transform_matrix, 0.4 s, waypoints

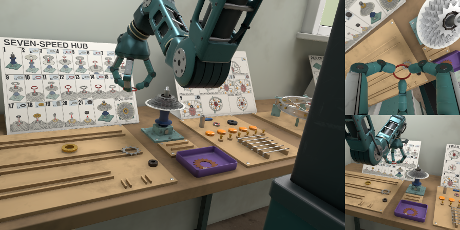R 535 -24 161, 0 0 -100, -90 -44 0, 34, tips 0 -26 136, 20 12 137, -24 14 136. Base. Camera -198 317 367, 79 -53 -32, -52 -84 11
matrix: 0.444 -0.896 0.004 0.535 -0.896 -0.444 0.000 -0.024 0.002 -0.004 -1.000 0.161; gripper: 0.034; thumb: 0.000 -0.026 0.136; index: 0.020 0.012 0.137; middle: -0.024 0.014 0.136
base: 0.000 0.000 0.000

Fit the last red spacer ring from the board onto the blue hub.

matrix: 0.373 -0.928 -0.001 0.552 -0.928 -0.373 0.002 -0.105 -0.002 0.000 -1.000 0.196; gripper: 0.020; thumb: 0.000 -0.020 0.133; index: 0.012 0.007 0.132; middle: -0.015 0.009 0.132
